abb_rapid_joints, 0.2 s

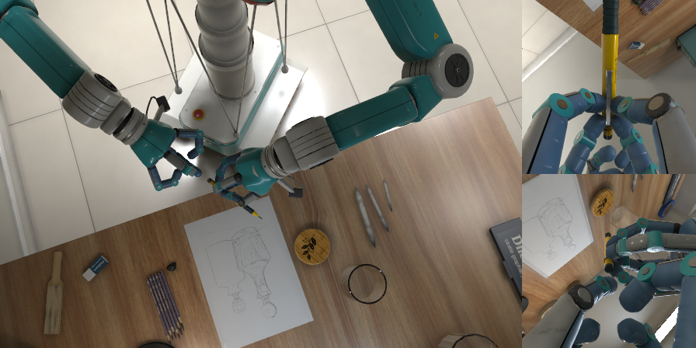R joints 77 7 -66 67 89 -40 -9, 475 218 246, 7 80 -60, 27 56 78, 5, tips 0 0 123, 19 0 91, 0 19 91, -19 0 91. L joints 18 58 -14 117 -106 60 87, 474 271 215, 49 -55 -67, 66 74 -12, 10, tips 0 10 121, 13 0 122, 0 -13 122, -11 0 122. Torso joints 473. Camera 582 402 1027, -19 -9 -98, -43 90 0
T_ROB_R: MoveAbsJ [77.4,7.0,-66.0,66.5,89.0,-40.3,-8.5], vmax, fine, tool0;
T_ROB_R: g_MoveTo 5.3;
T_ROB_R: Set_thumb [0.0,0.3,123.3];
T_ROB_R: Set_index [19.5,0.0,91.1];
T_ROB_R: Set_middle [0.0,19.0,90.8];
T_ROB_R: Set_ring [-19.5,0.0,91.1];
T_ROB_L: MoveAbsJ [18.3,57.7,-14.4,116.7,-106.0,60.2,86.9], vmax, fine, tool0;
T_ROB_L: g_MoveTo 9.9;
T_ROB_L: Set_thumb [0.0,10.4,121.0];
T_ROB_L: Set_index [12.6,0.0,121.9];
T_ROB_L: Set_middle [0.0,-13.0,122.0];
T_ROB_L: Set_ring [-11.1,0.0,121.9];
Set_torso [473.2];

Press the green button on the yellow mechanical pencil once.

T_ROB_R: MoveAbsJ [77.2,5.9,-66.0,65.1,89.0,-40.0,-9.2], vmax, fine, tool0;
T_ROB_R: g_MoveTo 5.5;
T_ROB_R: Set_index [19.6,0.0,91.0];
T_ROB_R: Set_middle [0.0,19.2,90.7];
T_ROB_R: Set_ring [-19.6,0.0,91.0];
T_ROB_L: g_MoveTo 0.0;
T_ROB_L: Set_thumb [0.0,1.5,116.1];
T_ROB_L: Set_index [-3.3,0.0,112.0];
T_ROB_L: Set_middle [0.0,2.8,112.2];
T_ROB_L: Set_ring [4.8,0.0,112.0];
